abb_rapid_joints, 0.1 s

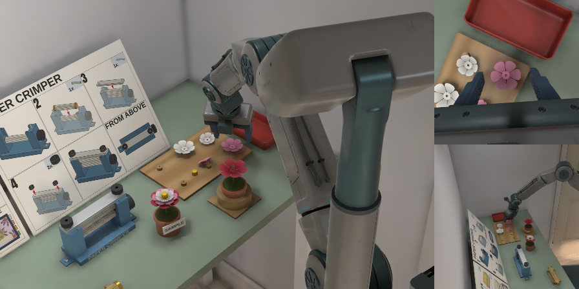R joints 16 51 1 83 -26 30 -126, 692 -224 60, 25 -28 -93, -75 -66 0, 70. Torso joints 519. Camera -467 574 1158, 66 -42 -62, -57 -82 -4
MoveAbsJ [16.4,50.7,1.2,82.7,-25.8,30.2,-126.3], vmax, fine, tool0;
g_MoveTo 70.2;
Set_torso [519.0];

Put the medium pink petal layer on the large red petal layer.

MoveAbsJ [16.3,51.2,1.1,82.6,-25.9,29.9,-126.0], vmax, fine, tool0;
